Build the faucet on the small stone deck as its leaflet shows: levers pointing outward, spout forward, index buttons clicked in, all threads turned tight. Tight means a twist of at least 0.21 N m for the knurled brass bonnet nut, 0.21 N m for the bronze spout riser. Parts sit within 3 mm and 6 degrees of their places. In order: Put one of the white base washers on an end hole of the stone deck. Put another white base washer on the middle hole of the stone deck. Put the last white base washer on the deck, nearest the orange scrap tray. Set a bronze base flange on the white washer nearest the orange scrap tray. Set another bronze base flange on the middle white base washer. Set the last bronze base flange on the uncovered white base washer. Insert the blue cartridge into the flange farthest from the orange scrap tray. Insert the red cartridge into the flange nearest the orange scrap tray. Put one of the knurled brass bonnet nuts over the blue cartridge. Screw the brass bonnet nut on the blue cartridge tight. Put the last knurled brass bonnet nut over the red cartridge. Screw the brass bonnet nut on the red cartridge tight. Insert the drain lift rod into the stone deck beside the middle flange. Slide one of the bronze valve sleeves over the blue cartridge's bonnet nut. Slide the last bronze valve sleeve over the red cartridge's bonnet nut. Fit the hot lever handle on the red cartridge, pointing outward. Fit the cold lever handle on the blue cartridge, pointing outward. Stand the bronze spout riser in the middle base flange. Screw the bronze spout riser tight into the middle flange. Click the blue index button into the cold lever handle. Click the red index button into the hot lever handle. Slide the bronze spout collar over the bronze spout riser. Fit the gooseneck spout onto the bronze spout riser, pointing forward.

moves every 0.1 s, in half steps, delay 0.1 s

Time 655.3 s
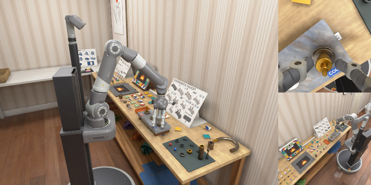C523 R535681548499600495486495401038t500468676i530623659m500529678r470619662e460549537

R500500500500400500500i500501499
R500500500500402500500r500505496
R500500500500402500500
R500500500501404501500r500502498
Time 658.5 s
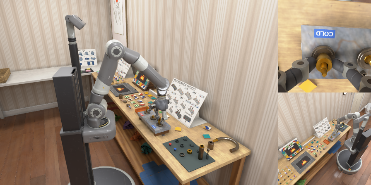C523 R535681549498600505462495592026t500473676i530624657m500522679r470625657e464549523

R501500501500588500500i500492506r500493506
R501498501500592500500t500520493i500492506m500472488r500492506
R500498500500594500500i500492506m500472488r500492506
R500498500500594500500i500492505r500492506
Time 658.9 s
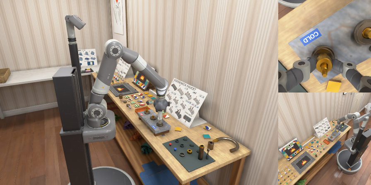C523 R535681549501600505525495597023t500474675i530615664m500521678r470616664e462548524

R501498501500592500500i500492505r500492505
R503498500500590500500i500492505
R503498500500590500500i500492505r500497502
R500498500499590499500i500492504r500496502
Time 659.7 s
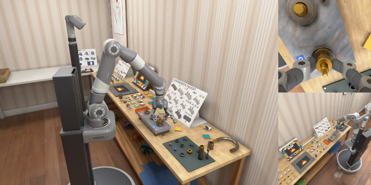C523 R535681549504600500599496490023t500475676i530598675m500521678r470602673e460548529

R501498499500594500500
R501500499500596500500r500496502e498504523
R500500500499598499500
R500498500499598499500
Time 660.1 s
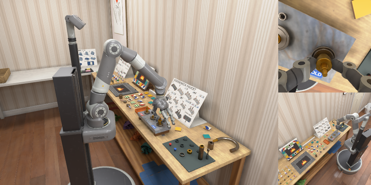C523 R535681548503600497567496426023t500474676i530595677m500521678r470598675e460548533

R501498499500600500500
R501500499500602500500r500498500
R500500500500604500500
R500498500500606500500
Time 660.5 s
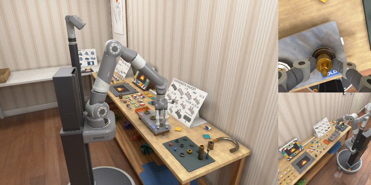C523 R535681548500600495496495400023t500475676i530595677m500521678r470596676e460549537

R500498500500610500500
R500500500500610500500
R500500500500596500500
R500498500500576500500
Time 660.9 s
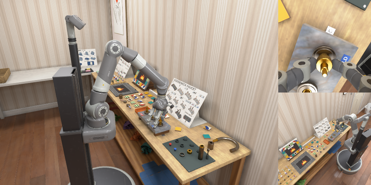C523 R535681548496600497423496436023t500475676i530595677m500521678r470595676e461551541

R500498500500544500500
hold
R500498500500502500500
hold
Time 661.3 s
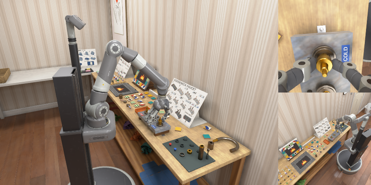C523 R535681549496600499405495469023t500475676i530595677m500521678r470595676e461551543

Rt500517494m500475490
R500498500500498500500t500507498m500489497
R500498500500496500500t500499500m500501500
R499500499500494500500t500498500m500502500
R499500499500494500500t500497500m500502500
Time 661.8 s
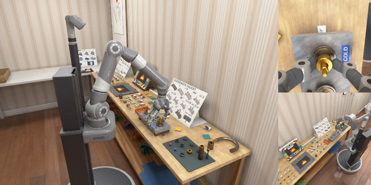C523 R535681549496600499405495468025t500474676i530595677m500522679r470595676e461551542

R500500500500492500500t500496500m500503500
R500500500500488500500t500494500i500512493m500506500r500512494
R500500500500470500500t500496500i500517491r500520489
R500500500500446500500t500498500i500520487
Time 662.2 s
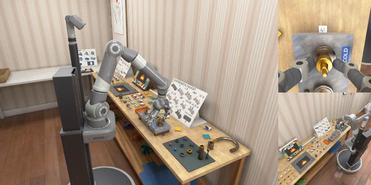C523 R535681549496600499408495461033t500470676i530596676m500526679r470597675e461551542

R501500499500422500500i500516489r500515490
R500500500500404500500t500501500i500514490r500512491
R500500500500394500500r500510492
R500500500500392500500i500506495
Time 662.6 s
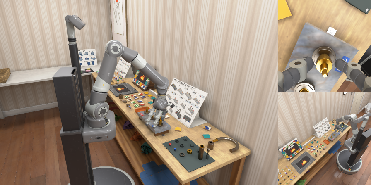C523 R535681548497600496443495418039t500468676i530619662m500530679r470618662e461550540

R501500499500394500500
R501498499500398500500
R500498500500400500500r500501499
R500500500500400500500
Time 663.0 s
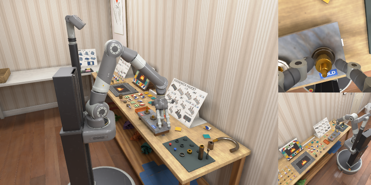C523 R535681548501600495522495402038t500468676i530624657m500530679r470624657e460549536

R500500500500402500500
R500500500500406500500
R500500500501408501500
R500500500501406501500
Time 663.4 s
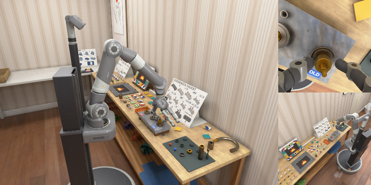C523 R535681548504600497583495444038t500468676i530624657m500530679r470624657e459548532

R500500500500406500500
R500500500500408500500
R500498500500410500500
R500498500500412500500
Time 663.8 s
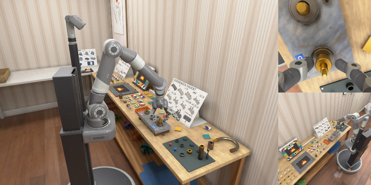C523 R535681549505600500599495513038t500468676i530624657m500530679r470625657e460548529

R500500500500412500500
R500500500501410501500
R500500500501408501500
R500500500500408500500
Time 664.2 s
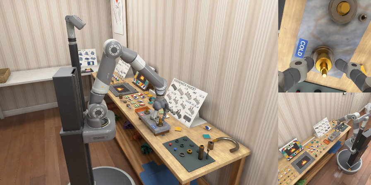C523 R535681549503600503568495573038t500468676i530624657m500530679r470625657e461548526

R500500500500408500500
R500500500500406500500
R499500499500404500500
R499500499500404500500
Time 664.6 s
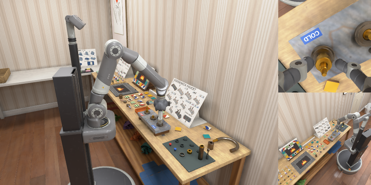C523 R535681549500600505502495600038t500468676i530624657m500530679r470625657e463548524

R500500500500402500500
R500500500500400500500
R500500500500404500500
R500500500500418500500
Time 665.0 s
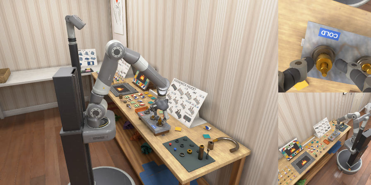C523 R535681549497600504433495574038t500468676i530624657m500530679r470625657e465549522

R500500500500438500500
R500500500500468500500
hold
hold
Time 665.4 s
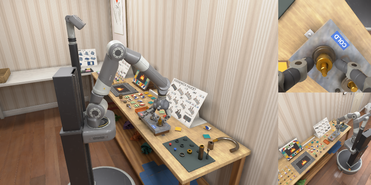C523 R535681549496600502406495535038t500468676i530624657m500530679r470625657e466550521

R500500500500504500500t500506500m500494500
R500500500500506500500
R500500500500506500500t500506500m500494500
R500500500500506500500t500506500m500493500
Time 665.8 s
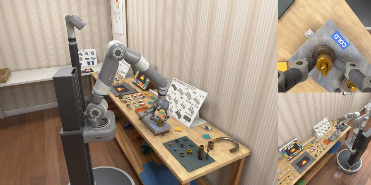C523 R535681549496600502407495537031t500472676i530624657m500526679r470625657e466550521

R500500500500508500500t500500499m500494499
R499500499500514500500t500506498i500499501m500491497r500499501
R499500499500534500500t500517493i500494505m500475489r500495504
R500500500500558500500t500528488i500493506m500461479r500493506
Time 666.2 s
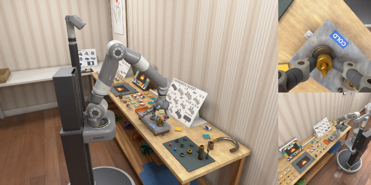C523 R535681549496600502410495544026t500473676i530624657m500522679r470624657e466550521

R500500500500578500500t500531486i500492506m500457476r500492506
R500498500500592500500i500492506r500492506
R500498500500598500500i500492506r500492506
R501498501500598500500i500492505r500492505
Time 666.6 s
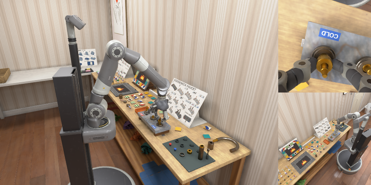C523 R535681549497600504448495585022t500476675i530616664m500521678r470616663e465549522

R501496501500596500500i500492505r500492505
R501496501500594500500i500492505r500492505
R501498501500592500500i500492505r500492505
R501498501499592499500i500492505r500492504
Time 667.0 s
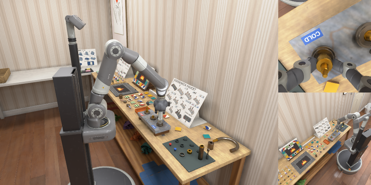C523 R535682549500600505520495598022t500476675i530606670m500521678r470607670e462548524

R501496501499594499500i500492504r500492504
R501496501500594500500r500493504
R503498500500592500500
R503496500500592500500i500497501
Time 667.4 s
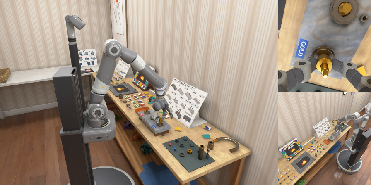C523 R535682549503600503579496561022t500476675i530597675m500521678r470598675e461548526

R503496500500594500500
R503498500499594499500
R503496500499594499500
R503496500500592500500
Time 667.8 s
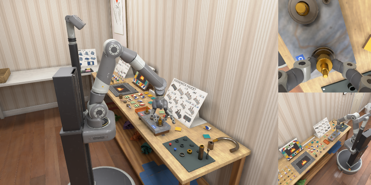C523 R535682549504600500600496493022t500476675i530594676m500521678r470595676e460548529

R503498500500592500500e500502521
R501496499500594500500
R501496499500596500500
R501498499500600500500
